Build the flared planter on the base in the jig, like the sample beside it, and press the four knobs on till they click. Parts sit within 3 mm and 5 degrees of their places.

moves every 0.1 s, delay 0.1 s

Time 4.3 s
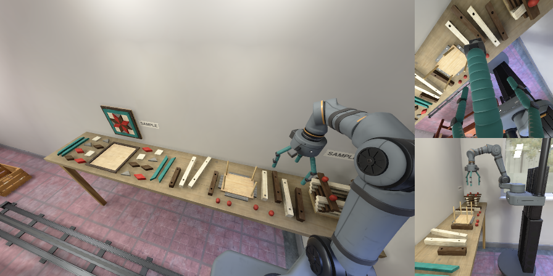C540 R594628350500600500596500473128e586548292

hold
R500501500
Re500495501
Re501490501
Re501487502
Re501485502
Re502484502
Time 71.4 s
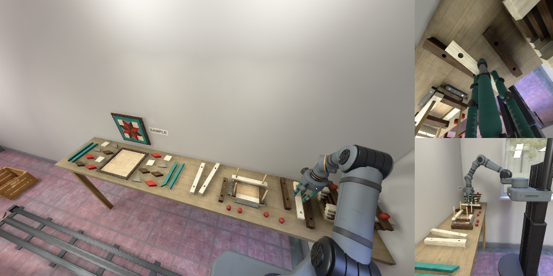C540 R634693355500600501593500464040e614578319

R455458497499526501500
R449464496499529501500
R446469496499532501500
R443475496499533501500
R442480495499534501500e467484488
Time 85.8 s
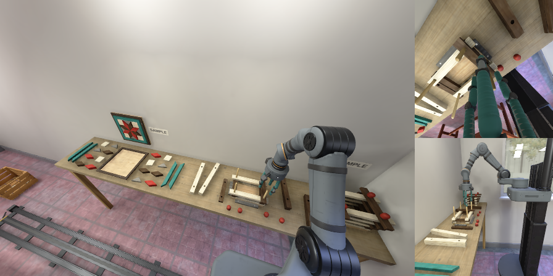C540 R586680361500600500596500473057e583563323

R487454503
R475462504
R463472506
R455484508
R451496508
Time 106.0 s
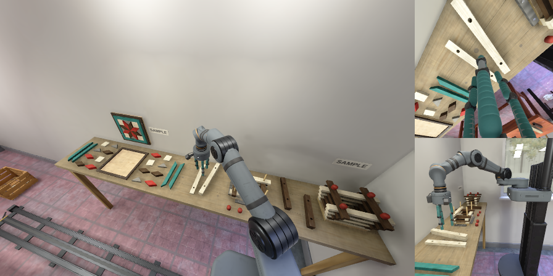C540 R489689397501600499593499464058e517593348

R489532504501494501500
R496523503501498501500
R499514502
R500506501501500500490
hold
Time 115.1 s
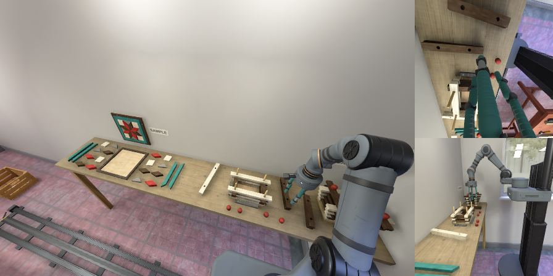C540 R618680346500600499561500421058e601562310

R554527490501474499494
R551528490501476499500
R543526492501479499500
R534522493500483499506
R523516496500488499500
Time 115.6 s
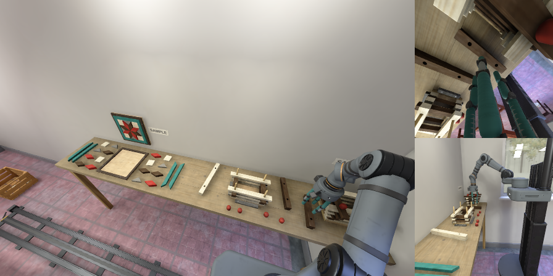C540 R645695341499600500589501455052e621576310

R514511498501493499500
R506507500501497499500
R502503500
hold
hold
R500504503
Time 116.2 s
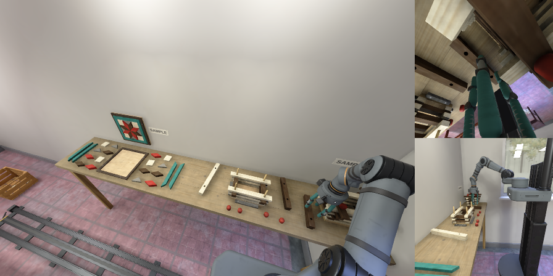C540 R650699340500600500593500463058e627582310

R501510505
R502516505
R502518503
R500515500
R500509500500500500460
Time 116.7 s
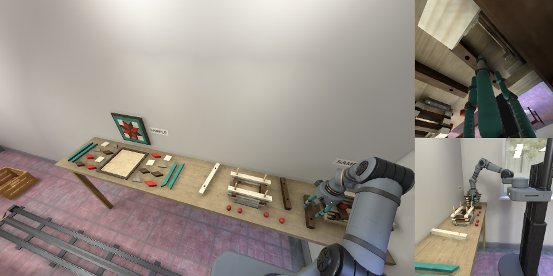C540 R651706342500600500593500463058e628587312

R500505500500500500460
R500503500500499499460
R500502500500500499460
R500501500500500500460
R499501500500500500490
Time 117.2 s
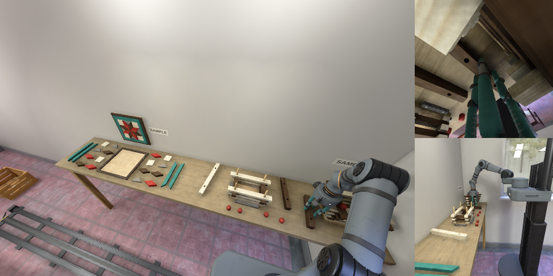C540 R651708342500600500593499463042e628589313

R500501500500500500490
R500501500500500500490
hold
hold
R499492500
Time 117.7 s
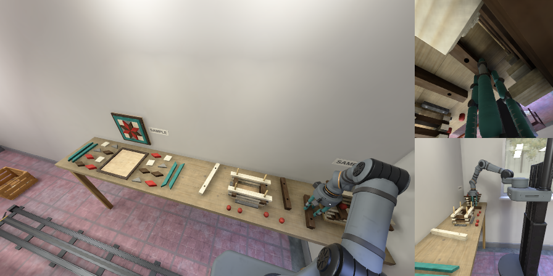C540 R651708342500600500593500463040e628589313

R497481500
R488469501
R476462502500499500500
R466462506
R461466510499499501500
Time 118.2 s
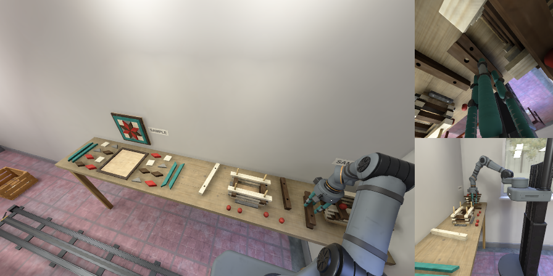C540 R645696342501600501593499464040e622578311

R458470514499499501500
R456473516499498501500
R455476517e469484502
R454478517e470487502
R454480517500499501500e471489503
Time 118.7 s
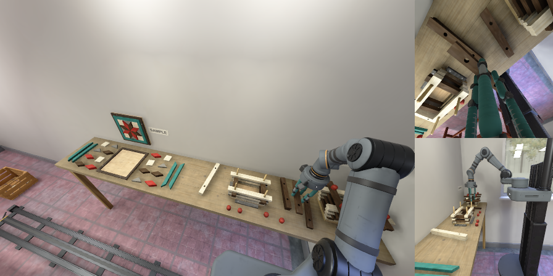C540 R623680349501600500594499466040e605565311

R453481518500498501500e471489504
R452483519e471491506
R452485519500498500500e472494507
R452487518500498500500
R452487518
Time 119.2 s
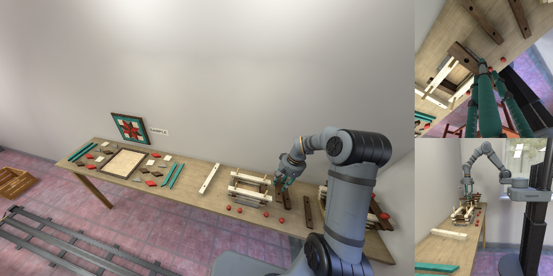C540 R597670358501600500595500469040e589559314

R451489519500499501500
R450492519500498501500
R450496519500498500500
R452498518500498500500
R459501515
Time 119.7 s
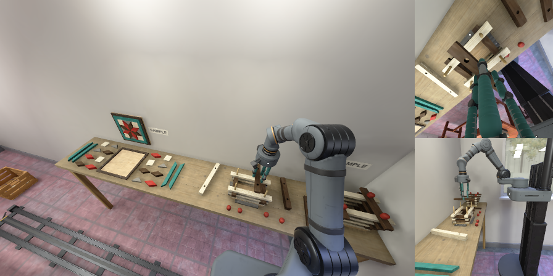C540 R570665368500600500596500471040e573559320

R467504512
R478505509501499501500
R488504506
R495503502
R499502500500500500500
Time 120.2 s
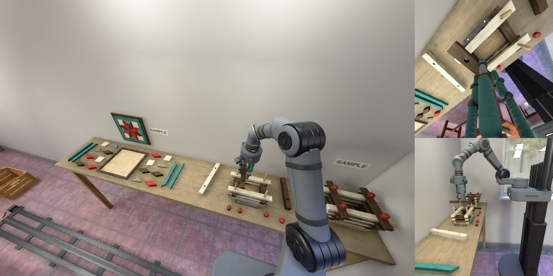C540 R554667374500600500596500473040e564562326

R500502499
hold
hold
R501500500
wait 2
R493501503
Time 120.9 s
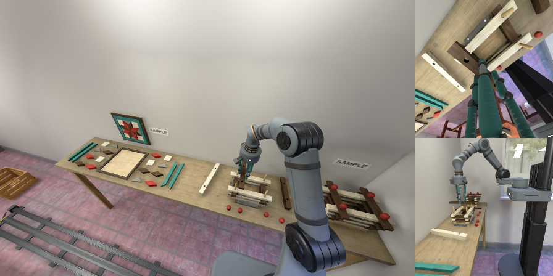C540 R553668374500600500596500473040e563562326

R486502505
R484505506
R486509505
R492509503
R498507501
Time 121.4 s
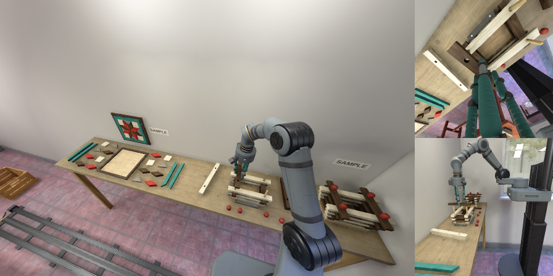C540 R548670376501600500596499473040e560564329

R500506500
R500507499
R500515500
R500524500
R500528500
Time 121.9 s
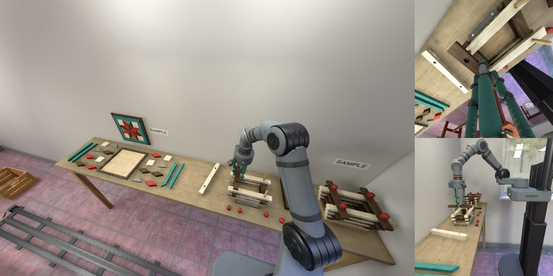C540 R547675377500600500596500473040e559567332

R500528500
R500521500
R500513500
hold
R500501499
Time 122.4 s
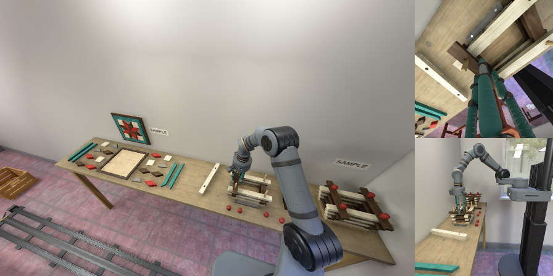C540 R547688377500600500596500473040e557573336

hold
R500500500
R500500500500500500511
hold
hold
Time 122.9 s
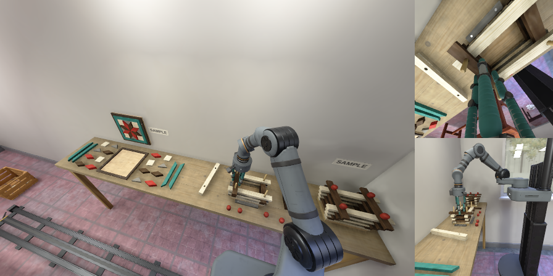C540 R547688377500600500596500473041e558573336

hold
R500499500
R500492500
R501483500500500500507
R506471498
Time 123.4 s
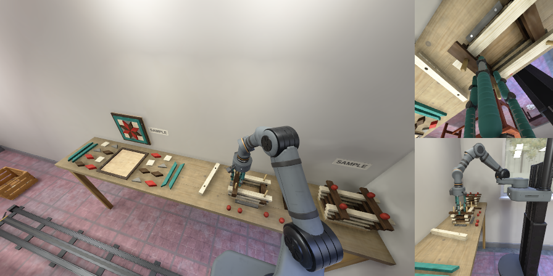C540 R547687377500600500596500473051e558572336

R513463496
R525466491500501500500
R537474487499502500500
R544483485
R547491484499501500500
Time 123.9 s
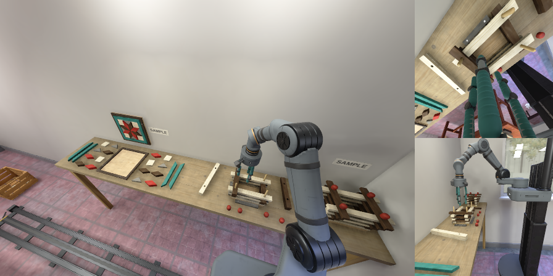C540 R557670373500600500596500472058e566562326

R547497482
R547500482500502500500
R547504483
R548507483
R548509483499501499500e529506490
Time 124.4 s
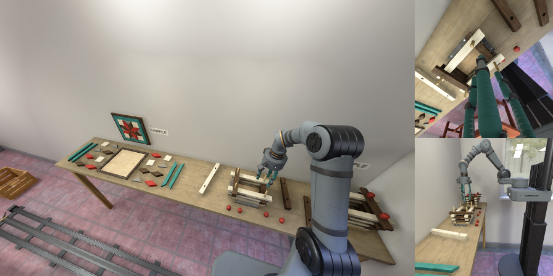C540 R583668364500600500595501470058e581559318

R547510483500502499500e528506490
R546511483500502500500
R545513484
R545515485500501499500
R545517483500502499493
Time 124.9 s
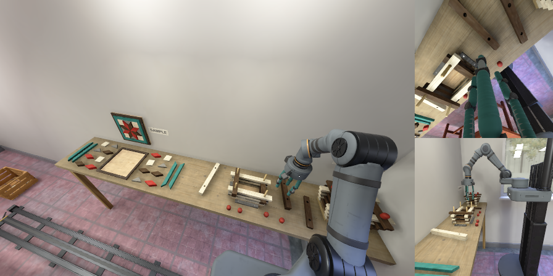C540 R609674355499600500595500468058e597562313

R545518483
R544520484
R543522485500501500500
R541524485500502500500
R539527486
